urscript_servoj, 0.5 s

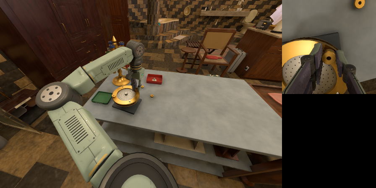R joints -51 101 76 101 76 102 164, 713 -3 121, 0 0 -100, -59 -81 0, 23. Torso joints 591. Base. Head -3 44. Camera 238 -5 525, 72 -4 -69, -5 -100 0
servoj([-0.8984, 1.7654, 1.3260, 1.7603, 1.3246, 1.7716, 2.8589])
rq_move(207)
set_torso([0.591])
set_base([0.000, 0.000, 0.0000])
set_head([-0.0548, 0.7661])

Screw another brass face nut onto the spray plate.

servoj([-0.8991, 1.7643, 1.3270, 1.7586, 1.3267, 1.7710, 2.8618])
rq_move(185)
set_base([0.000, 0.000, 0.0002])
set_head([-0.0560, 0.7655])
